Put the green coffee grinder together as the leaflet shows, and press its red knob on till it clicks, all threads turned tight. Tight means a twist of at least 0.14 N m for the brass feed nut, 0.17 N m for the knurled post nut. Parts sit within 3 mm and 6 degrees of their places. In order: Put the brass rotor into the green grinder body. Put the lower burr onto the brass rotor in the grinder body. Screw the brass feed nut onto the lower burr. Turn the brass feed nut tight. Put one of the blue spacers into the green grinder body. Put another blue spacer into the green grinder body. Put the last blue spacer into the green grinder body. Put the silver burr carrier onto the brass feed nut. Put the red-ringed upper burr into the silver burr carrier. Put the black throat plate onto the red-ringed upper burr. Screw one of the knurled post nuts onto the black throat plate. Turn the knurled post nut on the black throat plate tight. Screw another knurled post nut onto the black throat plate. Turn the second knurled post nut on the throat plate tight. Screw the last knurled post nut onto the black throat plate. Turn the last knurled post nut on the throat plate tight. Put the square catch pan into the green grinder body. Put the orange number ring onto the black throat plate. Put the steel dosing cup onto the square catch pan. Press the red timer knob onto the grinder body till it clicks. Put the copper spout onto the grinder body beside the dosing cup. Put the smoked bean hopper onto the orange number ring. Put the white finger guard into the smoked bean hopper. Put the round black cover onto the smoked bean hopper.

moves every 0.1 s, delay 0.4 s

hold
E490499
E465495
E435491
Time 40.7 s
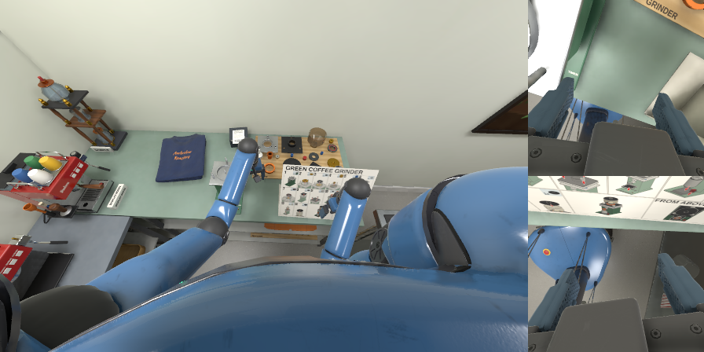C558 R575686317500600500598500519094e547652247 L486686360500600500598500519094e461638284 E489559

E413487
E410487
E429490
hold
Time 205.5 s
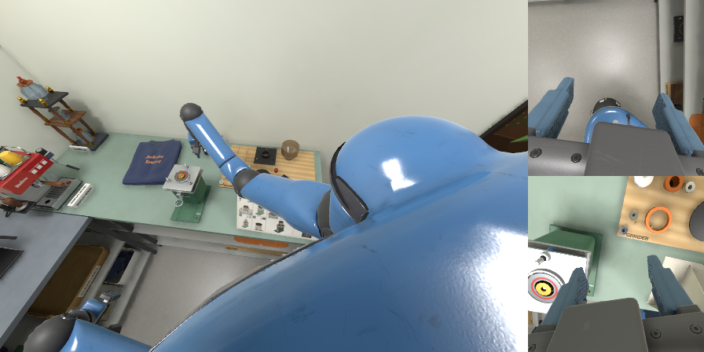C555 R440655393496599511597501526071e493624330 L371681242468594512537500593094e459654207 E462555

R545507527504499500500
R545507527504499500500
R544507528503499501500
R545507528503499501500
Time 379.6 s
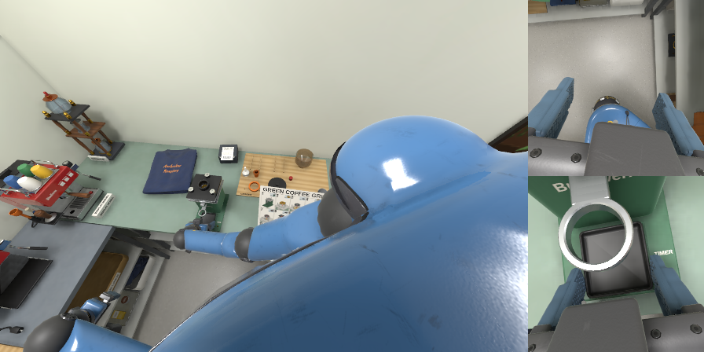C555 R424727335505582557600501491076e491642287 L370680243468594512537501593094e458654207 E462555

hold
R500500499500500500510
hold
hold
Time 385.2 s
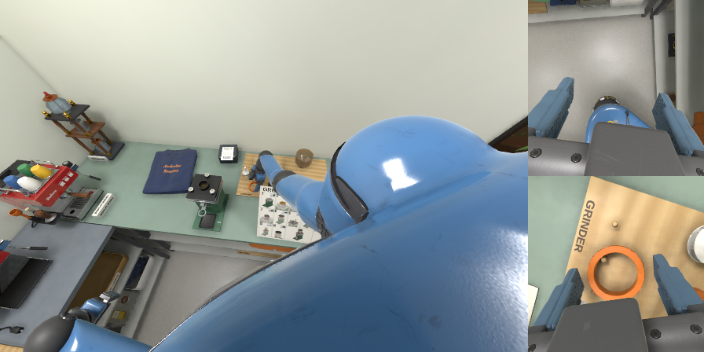C555 R484729393468594486463501593083e520630337 L370680243468594512537501593094e458654207 E462555

R500500499500500500476
hold
hold
hold
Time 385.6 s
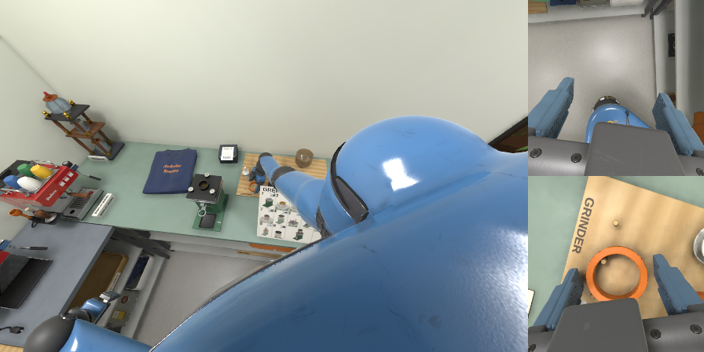C555 R484731393468594487463500593083e519629338 L370680243468594512537501593094e458654207 E462555

hold
hold
R500498500
R500491500499500500500
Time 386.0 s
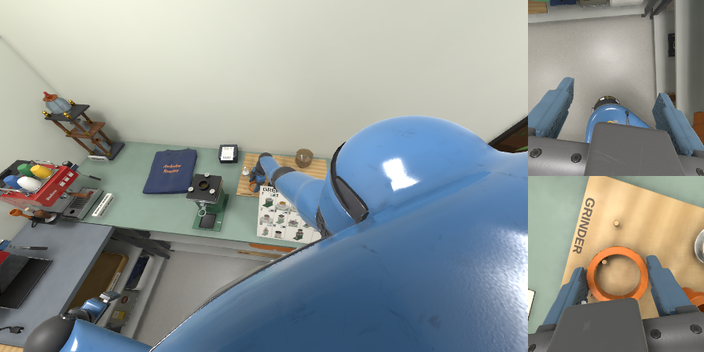C555 R483731393468594487463500593067e519629338 L370680243468594512537501593094e458654207 E462555

R500481500497500499490
R497469498496499499500
R493461495497499498500
R487457490497499498500
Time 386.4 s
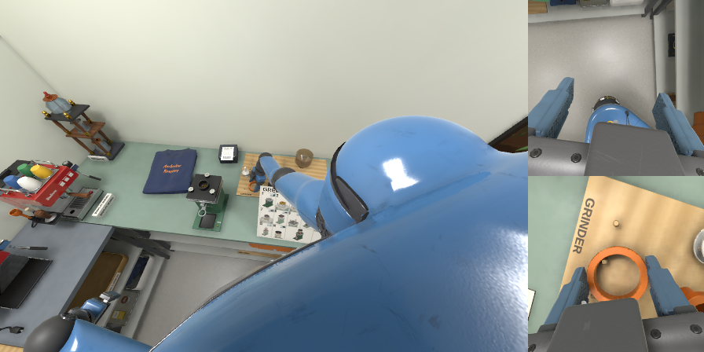C555 R484729393468594486463501593067e520631336 L370680242468594512537501593094e458654207 E462555

R481454486497499498500
R476454483498498498500
R474456482
R472457481499499499500
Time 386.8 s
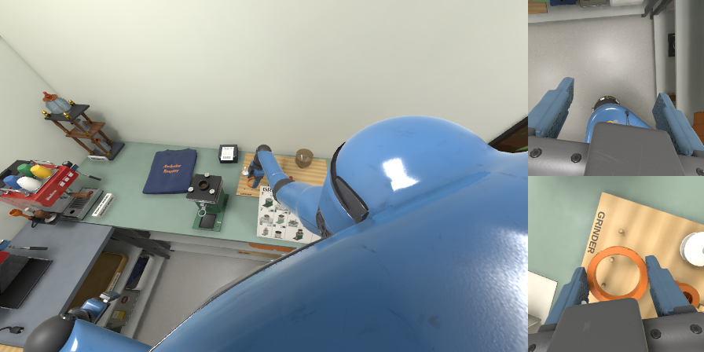C555 R480713391471594482462506592067e520637328 L370680242468594512537501593094e458654207 E462555

R471458480498499499500
R469460480
R466462480499499499500
R462466480500499499500
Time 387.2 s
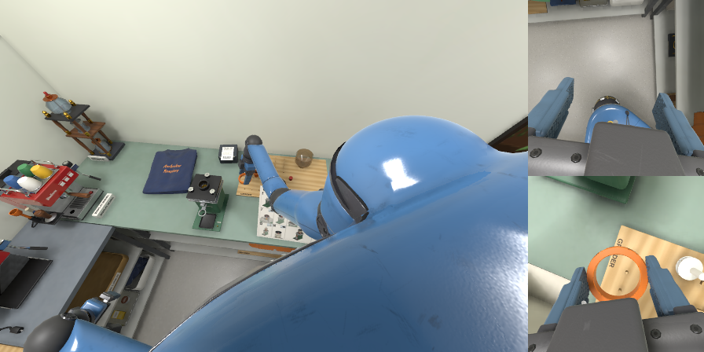C555 R469693383474594480460508591067e516640322 L370680243468594512537501593094e458654207 E462555

R460469480501499500500
R457475480501499502500
R453480482502500503500
R452491484503500503500
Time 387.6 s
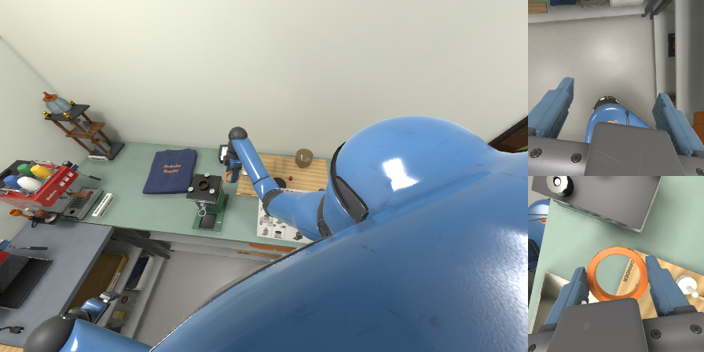C555 R454677374476595479460510591067e509639320 L370680243468594512537501593094e458654207 E462555

R455502487504500505500
R470509491503500505500
R487511497502501503500
R497510500
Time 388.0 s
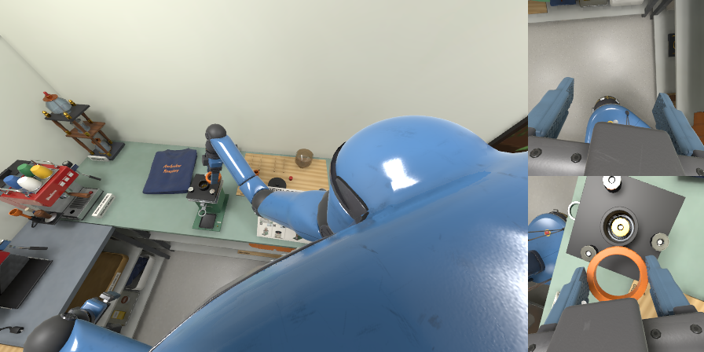C555 R434668366473595482459505591067e500636319 L370680243468594512537501593094e458654208 E462555

R500507500
hold
R500501500
hold
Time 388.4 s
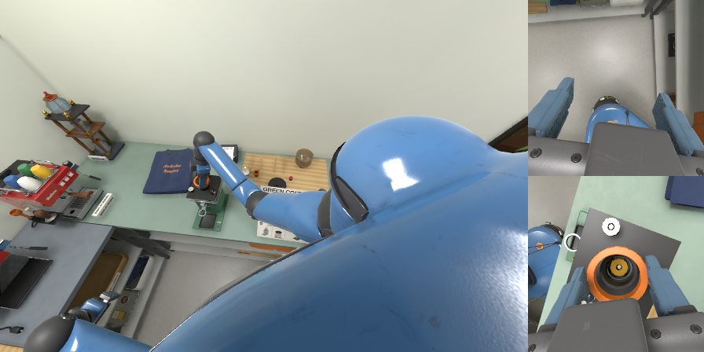C555 R426672364469594485459501591067e498636316 L371680243468594512537501593094e459654208 E462555

hold
hold
hold
R501500500501500501500
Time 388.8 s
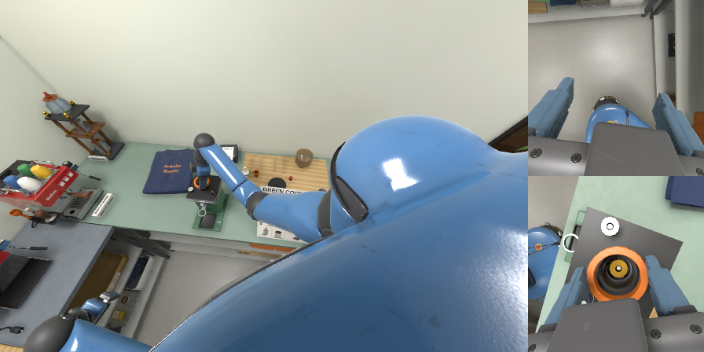C555 R426673364469594485459501591067e498636316 L370680243468594512537501593094e458654207 E462555

R501501499502500501500
R501501499503500501500
R500501499504500502500
R501502499505500502500
R501502499504500502500
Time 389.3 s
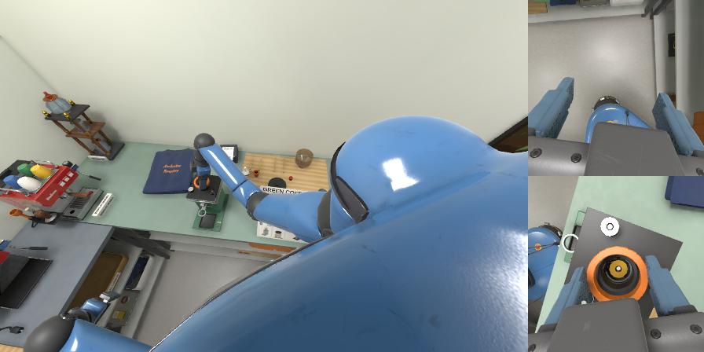C555 R426674364468594486459499591067e499637315 L370680242468594512537501593094e458654207 E462555

R500502499
R500504499
R500505500
R500503502
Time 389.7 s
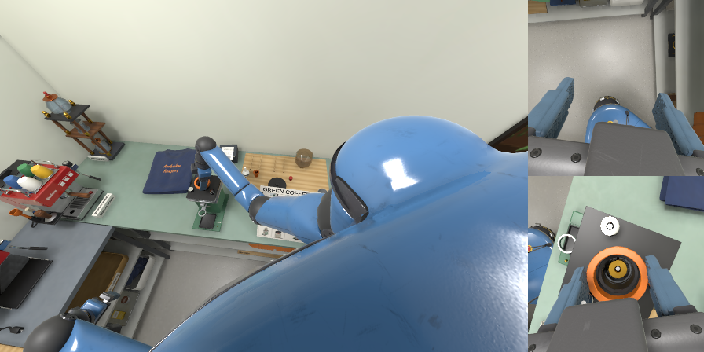C555 R426675363466594492459493591067e501640313 L370680243468594512537501593094e458654208 E462555

R499501503
R499501502
R500501500499500500500
R500502500498500499500
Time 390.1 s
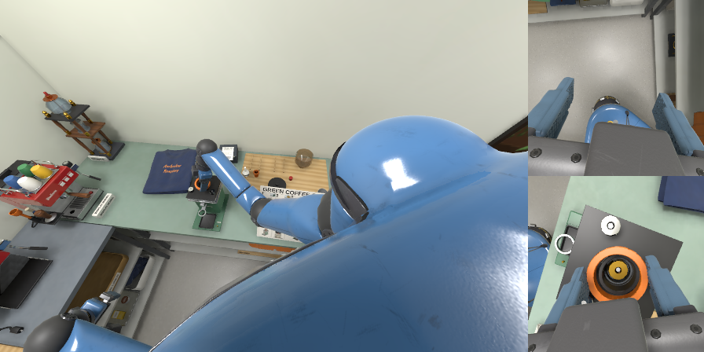C555 R426676363465593493459492591067e501640312 L370680243468594512537501593094e458654207 E462555

R500503500497500498500
hold
hold
R501499500
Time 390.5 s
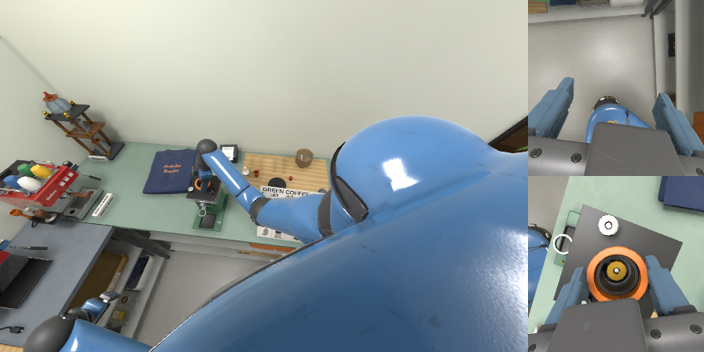C555 R426677364465593492459493591067e500639313 L370680243468594512537501593094e458654208 E462555

hold
R500501500499500500500
R500506500497500499500
R500509500496500498500
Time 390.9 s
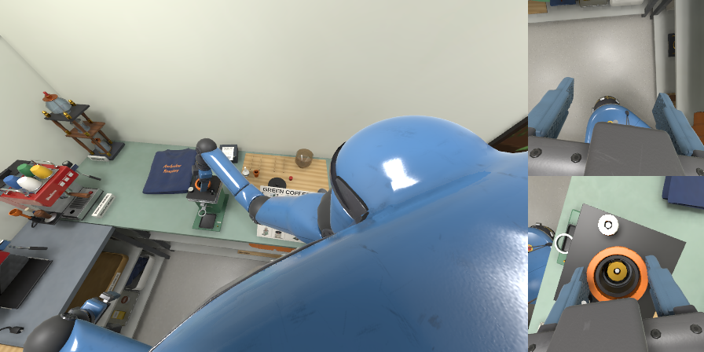C555 R426678364467594490459496591067e500639314 L370680242468594512537501593094e458654207 E462555

R500509500
R500506499500500500510
R500503499
hold
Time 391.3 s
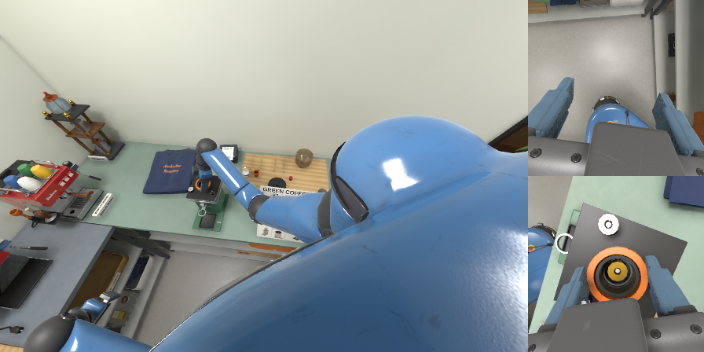C555 R426679364468594487459499591067e499638315 L370680243468594512537501593094e458654208 E462555

hold
hold
hold
R500496500
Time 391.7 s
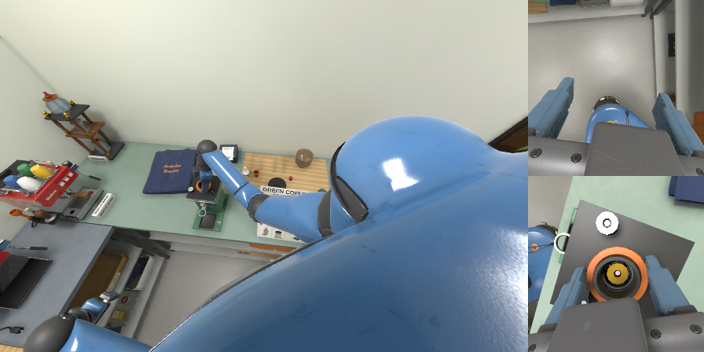C555 R426681364468594486459500591067e499638315 L370680243468594512537501593094e458654208 E462555

R500487500
R506480501
R520477504502500501500
R534481507504500501500
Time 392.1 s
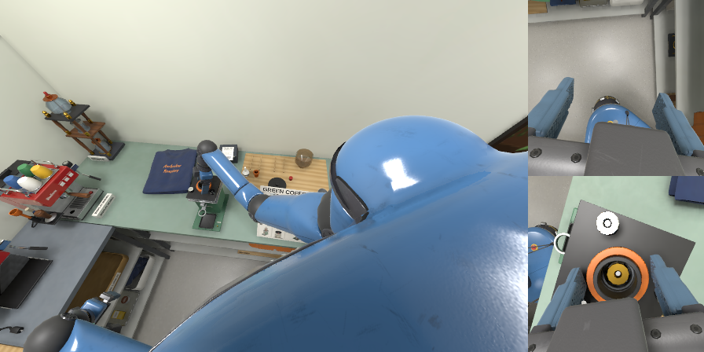C555 R426682364468594486459500591077e499638315 L371680242468594512537501593094e459654207 E462555

R545491509503501501500
R551499510502501501500
R553503511502500501500
R553505510502500501500
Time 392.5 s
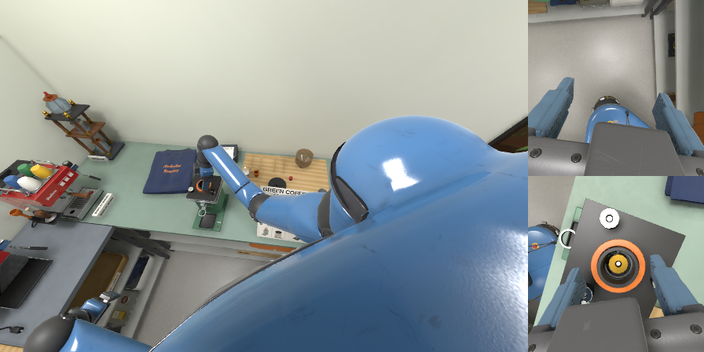C555 R432673365467594488459497591077e504640314 L371680243468594512537500593094e459654208 E462555

R552507509502501501500
R552508509502501500495
R552508509502501500500
R552508508502501501500
